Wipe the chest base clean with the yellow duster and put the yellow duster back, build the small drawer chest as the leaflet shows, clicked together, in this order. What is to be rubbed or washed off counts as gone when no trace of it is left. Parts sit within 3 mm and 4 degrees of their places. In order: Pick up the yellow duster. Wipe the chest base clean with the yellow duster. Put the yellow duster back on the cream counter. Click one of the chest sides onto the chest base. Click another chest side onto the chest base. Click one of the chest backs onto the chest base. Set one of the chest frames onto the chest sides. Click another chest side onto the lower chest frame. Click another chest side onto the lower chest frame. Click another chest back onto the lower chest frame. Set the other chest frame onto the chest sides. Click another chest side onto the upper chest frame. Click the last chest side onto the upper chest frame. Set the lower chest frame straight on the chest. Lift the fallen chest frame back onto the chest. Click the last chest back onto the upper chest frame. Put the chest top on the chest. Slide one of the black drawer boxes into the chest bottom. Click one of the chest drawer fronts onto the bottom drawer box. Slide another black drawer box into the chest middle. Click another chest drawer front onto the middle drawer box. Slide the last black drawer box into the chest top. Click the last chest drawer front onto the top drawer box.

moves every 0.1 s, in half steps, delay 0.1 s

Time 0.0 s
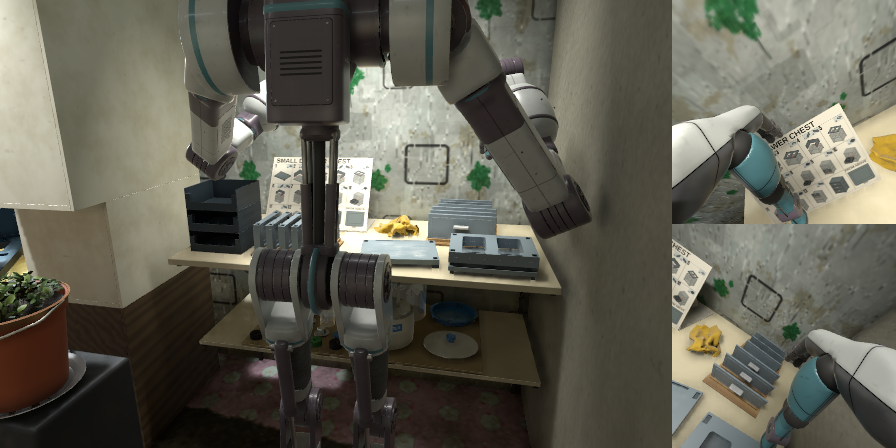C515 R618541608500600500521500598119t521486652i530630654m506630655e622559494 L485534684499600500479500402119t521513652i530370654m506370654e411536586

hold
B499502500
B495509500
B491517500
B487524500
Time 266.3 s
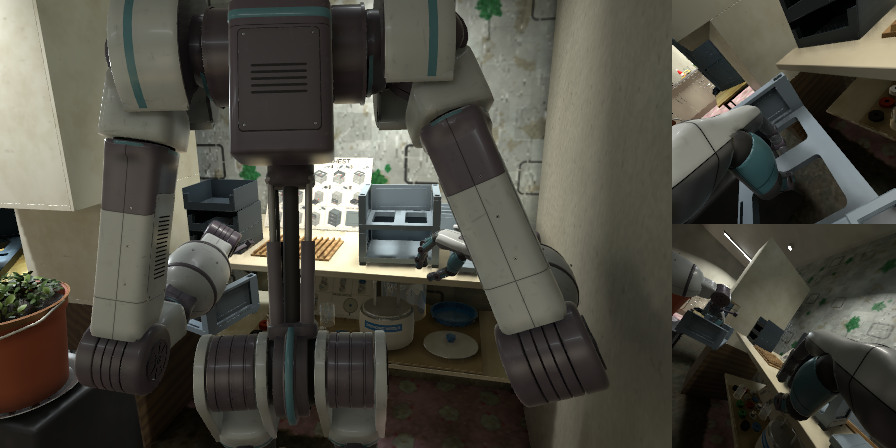C515 R559604528453575546445434552018t521538653i530578654m506577654e573579385 L407636548500600502583501444026t522465653i529419654m505419655e416596417

R503464497e503466497 L501462496e528460495
R501472496e500470498 L501472496t501476493i501515496e526462494
R501480496e502476499 L501480494498500501500e526470494
R501488496498500500500e505484497 L500488494e528482495
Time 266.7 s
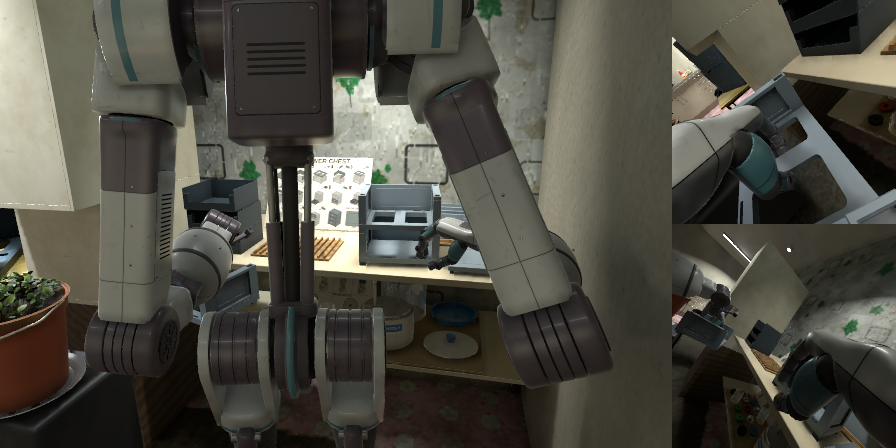C515 R559597527453575546445434551018t521538653i530578654m506577654e573573384 L407630547500600501583501444026t521465653i530419654m505418655e422588415

R499498496e505490495 L500496492498500500500e528494495
R499500498 L501500494e519500497
R500498500500500500500 L500496500500500500500e508502500
hold
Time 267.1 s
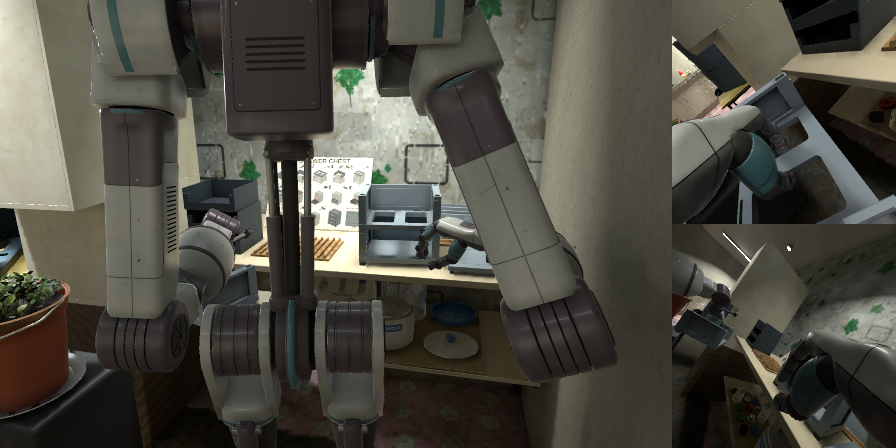C515 R559598526453576545445435553018t521538653i530578654m506577654e573571383 L407631545500600500583500444026t521465653i531419654m505418655e426587414

L499492504
hold
L500490500e489500501
L500476502e464498505
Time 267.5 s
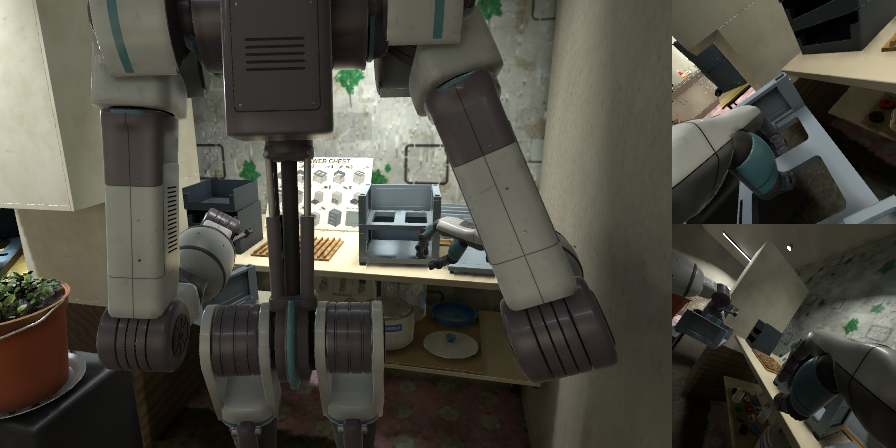C515 R559598526453576545445435553018t521538653i530578654m506577654e573572383 L407630546500600500583500444026t521465653i531419654m505418655e425587414

L503454505500504500500e427494511
L507426506500510500500e392488521
L518408511500518500500e405488528
R500498500 L540396520500530500500e437492540
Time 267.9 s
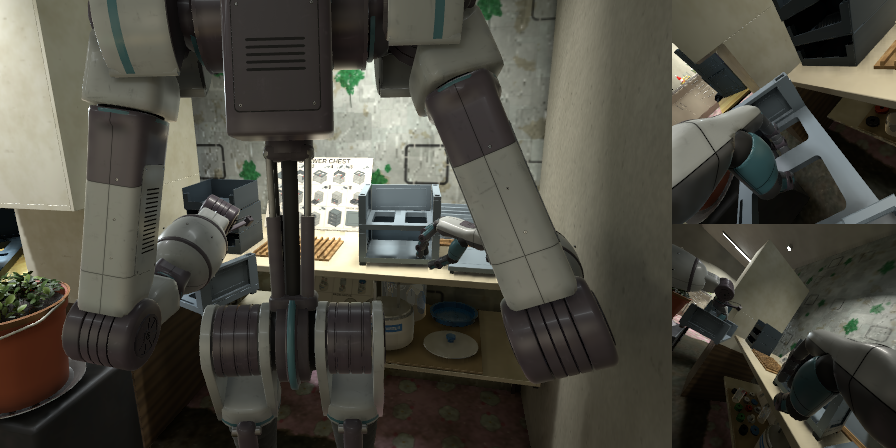C515 R559597526453576545445435552018t521538653i530578654m506577654e574572383 L409617546499600500579501438026t521465653i531419654m505418655e408585418

L562390532498540500500e461496556
L577392538498546500500e469498568
L584398542500550498500e473496578
L586404542500554498500
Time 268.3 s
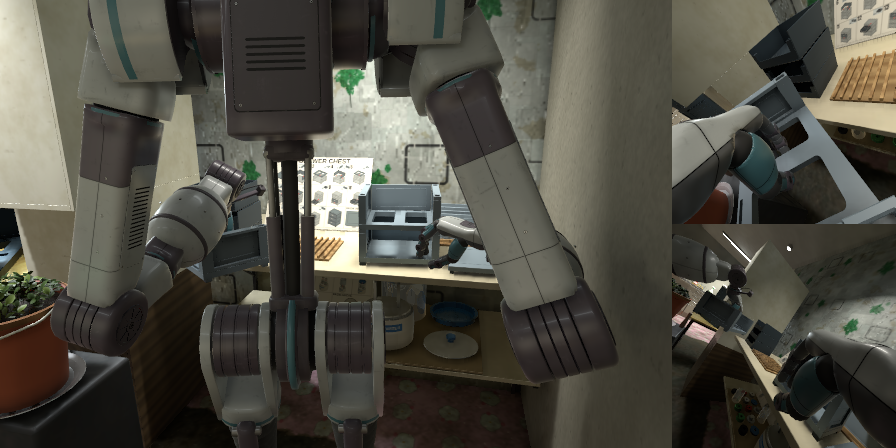C515 R559597526453576545445435552018t521538653i530578654m506577654e574571383 L424596553499600500556501417026t521465653i531419654m505418655e400584431

L588406542500558498500
L592410543500560500500
L596414544500560498500t503476493i499515496e472478613
L598420545500560498500e473472617
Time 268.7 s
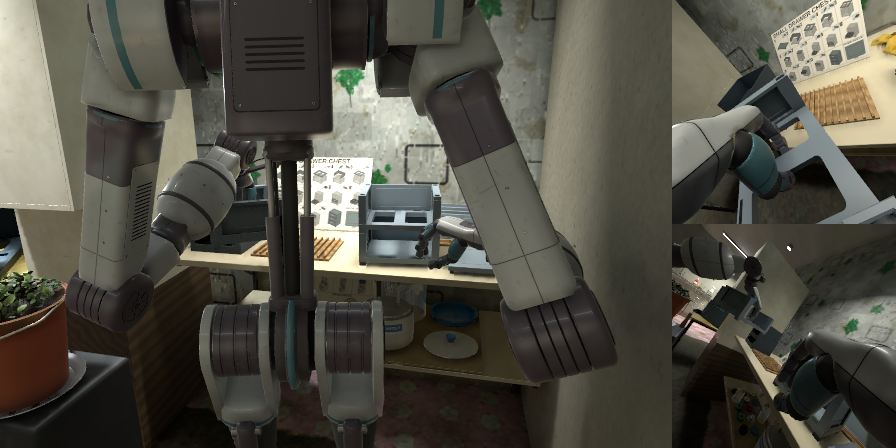C515 R559597526453576545445435552018t521538653i530578654m506577654e573571383 L443578562498600501517501401026t521465653i531419654m505418655e396582451

L594424544500562498500
L597428542500562498500
L599430543501562496500
L602436544501562496500
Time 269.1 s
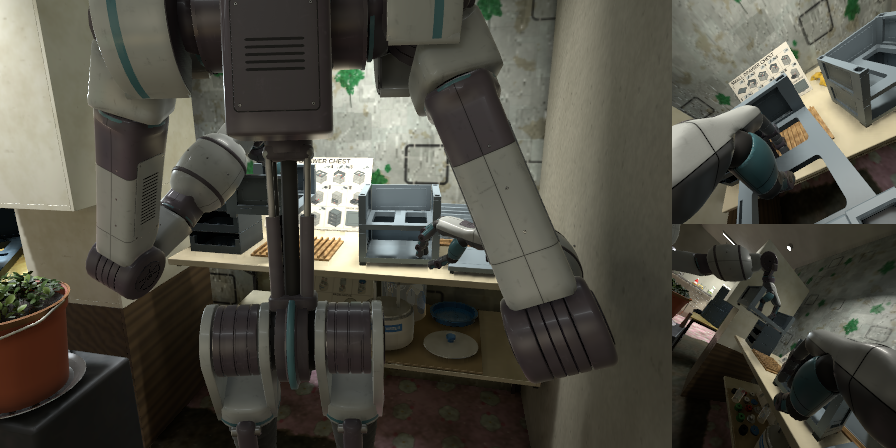C515 R559597526453576545445435552018t521538653i530578654m506577654e573571383 L463563571498600501473500404026t522465653i530419655m505418655e396575475

L605442542501562496500
L605446542500562498500
L609450543500562498500
L613454544501562496500
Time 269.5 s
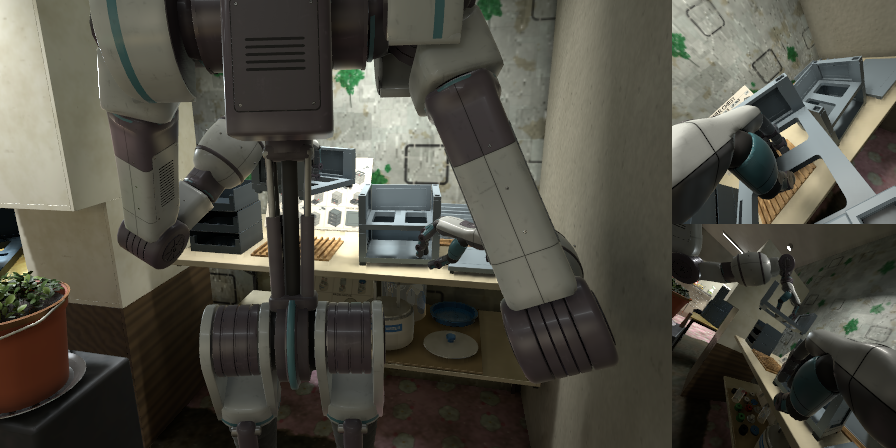C515 R559597526453576545445435552018t521538653i530578654m506577654e574571383 L485553580498600501434500425026t522465653i530419655m505418655e404567497

L619460542501562496500e548444596
L623468543501560496500e541430599
L625474543501558496500e525410605
L627484544501558496500e526400603
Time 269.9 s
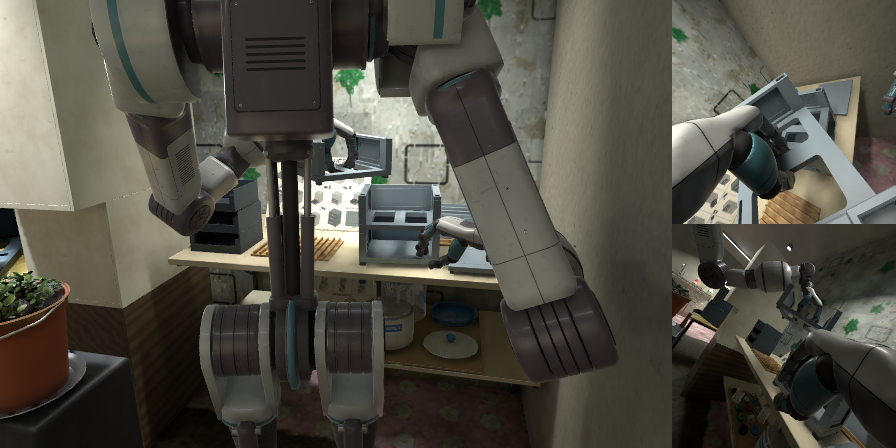C515 R559597526453576545445435552018t521538653i530578654m506577654e574571383 L510547588499600501409500460026t522465653i530419655m505418655e412552518

L625494543501554496500e557414584
L626504541501550496500
L625512537501546496500
L616520533501540496500
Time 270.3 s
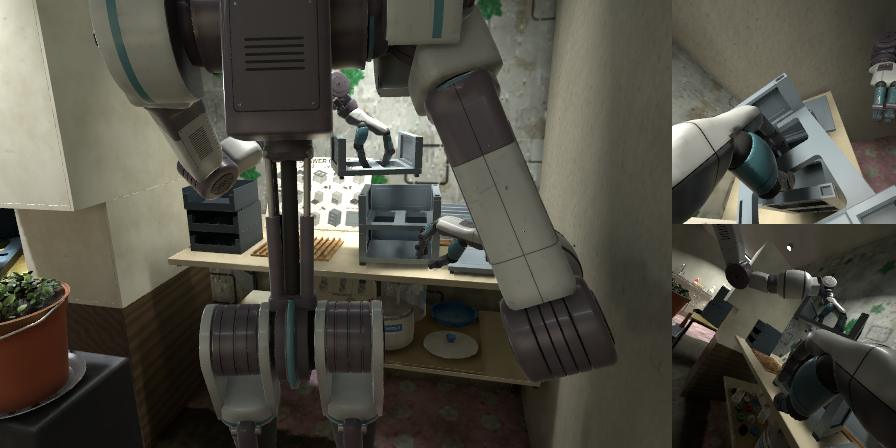C515 R559597526453576545445435552018t521538653i530578654m506577654e573571383 L536548597500600501400500496026t522465653i530419655m505418655e430536533

L593528525503532497500
L560532515503522497500
L529532507503512497500e518486509
L512526503e494490509
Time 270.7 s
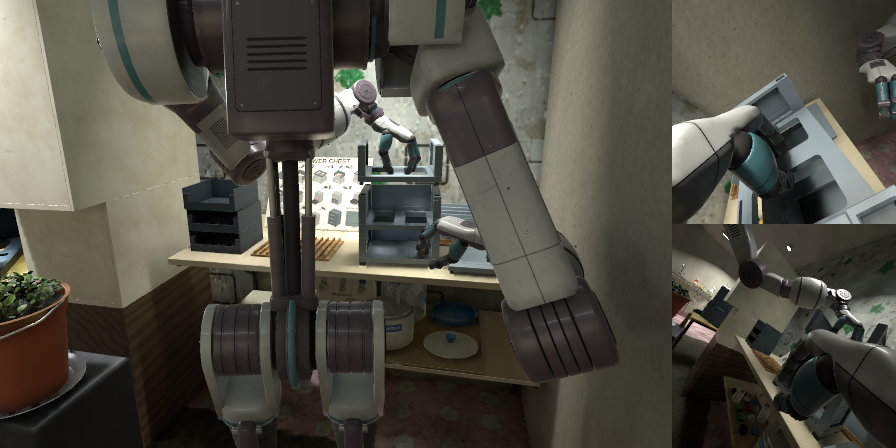C515 R559597526453576545445435552018t521538653i530578654m506577654e574571383 L550555600501600501401501513026t522465653i530419655m505418655e443531536

L501516502500502498500e488494505
Le496498501
hold
hold
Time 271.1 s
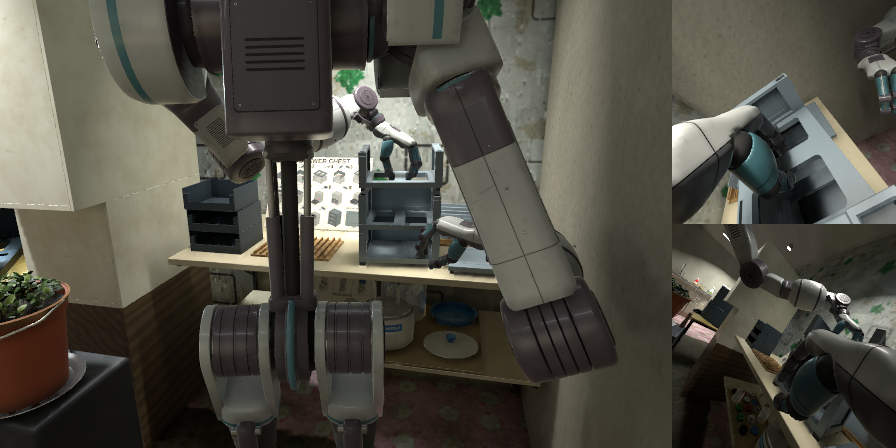C515 R559597526453576545445435552018t521538653i530578654m506577654e574572383 L550557601502600501401502514026t522465653i530419655m505418655e441530537

hold
hold
hold
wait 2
L500502498
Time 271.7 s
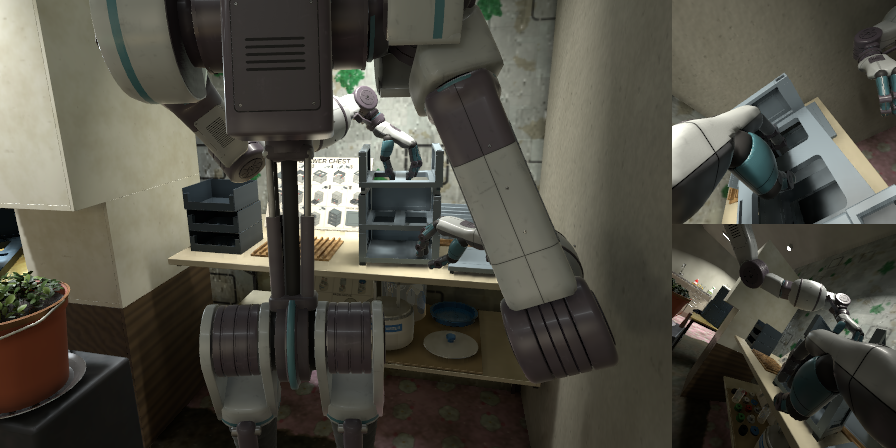C515 R559597526453576545445435552018t521538653i530578654m506577654e574571383 L550557601502600501401502514026t522465653i530419655m505418655e441530537

L499508498500502502500
L499510498498504501500
L499508498
L499508498498502500500
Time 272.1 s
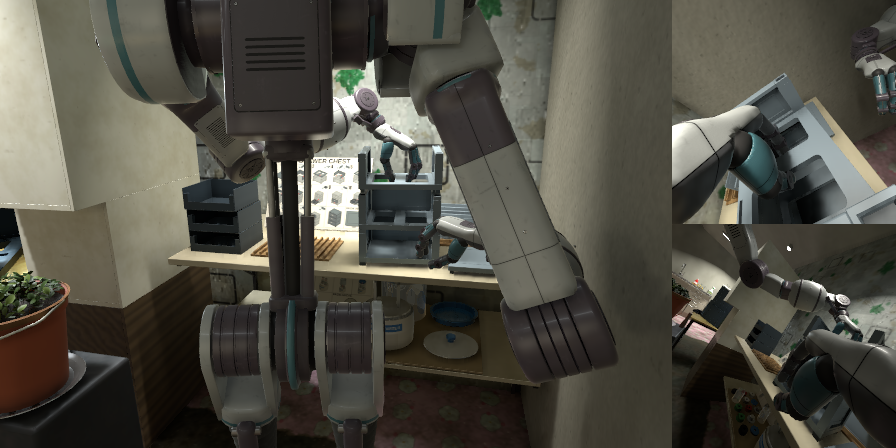C515 R559597526453576545445435552018t521538653i530578654m506577654e574571383 L550559600502600500401502516026t522465653i530419655m505418655e442530537

L499510498
L500510498
L500510500
L500510500
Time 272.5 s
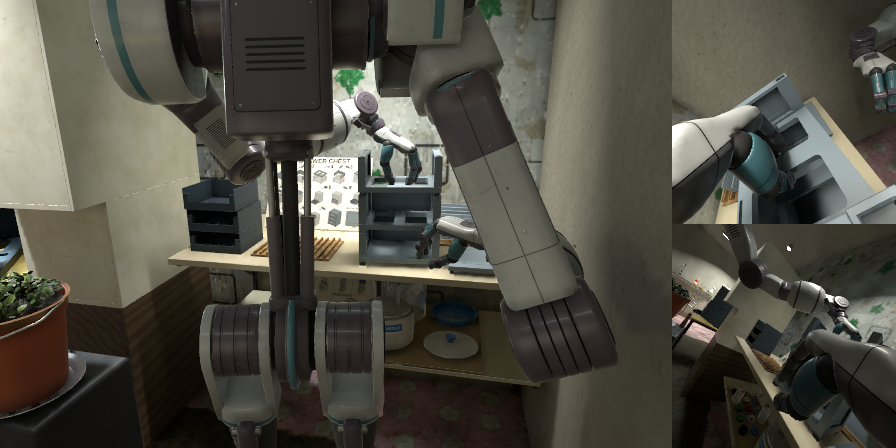C515 R559597526453576545445435552018t521538653i530578654m506577654e574571383 L550562600502600499401502516026t522465653i530419655m505418655e442531536

L500510500
L500512500
L500512500
hold
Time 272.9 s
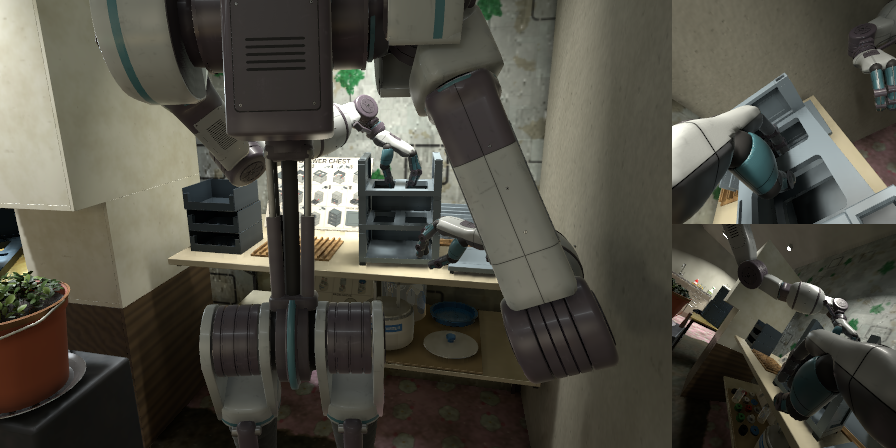C515 R559597526453576545445435552018t521538653i530578654m506577654e574571383 L550564600502600499401502516026t522465653i530419655m505418655e442532536

L500506500
hold
hold
R500500502497504497500 Lt502486496i499510497m501505498
R498498501492508492500 L500502500t500498500i500502500m500501500
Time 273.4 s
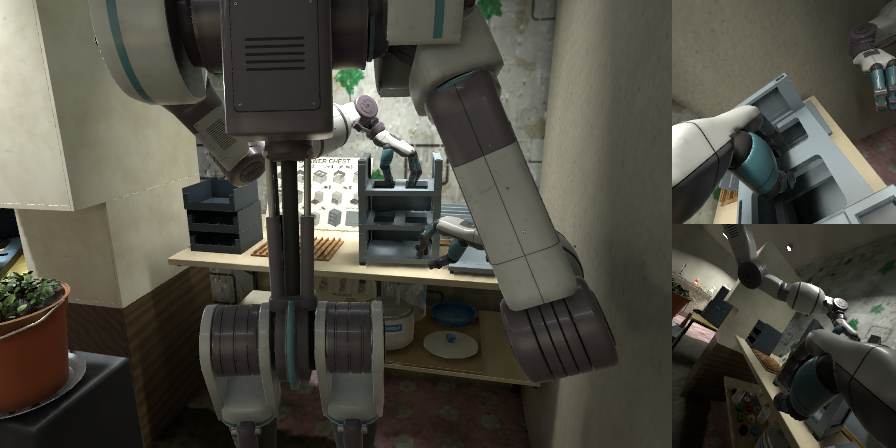C515 R559597526453576545445435553018t521538653i530578654m506577654e574571383 L550564600502600499401502516026t522465653i530419655m505418655e442532535

R498498501485516486500 Lt500501500i500499500m500499500
R496496501480524483500
R493496502476528480500 Lt500500499i500499500m500499500
R493494502474528479500e485500492 Lt500500499i500499500m500499500
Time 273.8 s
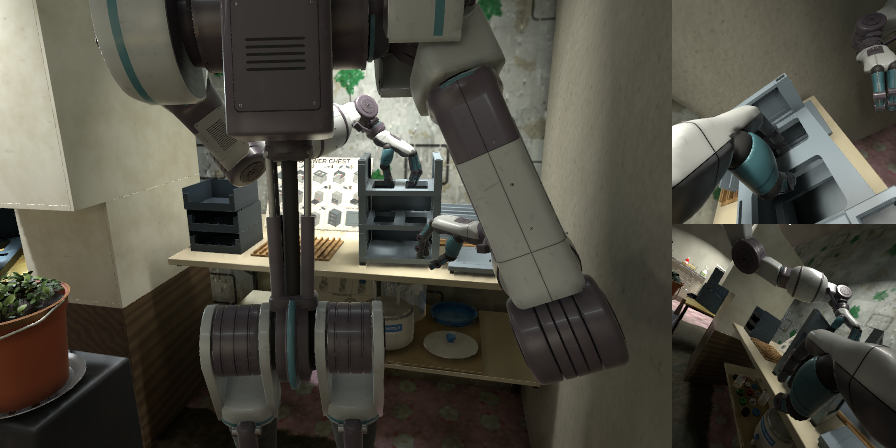C515 R559597526467585540447448567018t521538653i530578654m506577654e574569379 L550564600502600499401502516030t521467653i530417655m505417655e442532536

R497494503478524482500 Lt500503500i500496500m500495500
R497496503483520487500 L500498502t500508500i500491499m500491499
R498500501488514491500 L500486500t500508501i500493500m500494500
R500498500493508494500 L500468500t500504501i500496500m500497500
